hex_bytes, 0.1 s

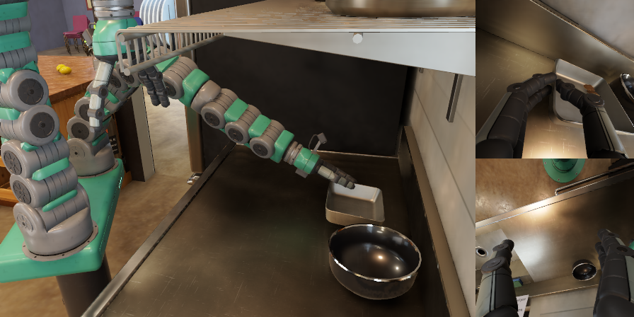R -190 185 611, 0 100 0, 51 0 86, 126, tips 0 -75 146, 12 74 147, -12 74 147. L 267 472 834, 84 41 -37, -22 -37 -90, 0, tips 0 6 145, 12 -5 146, -12 -10 147. Camera 1448, -2 42 91, 100 4 0

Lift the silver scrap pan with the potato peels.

8007FF8008008008000008008008008008008008008008007A17DF830800800800FFF800800800800800800800800800
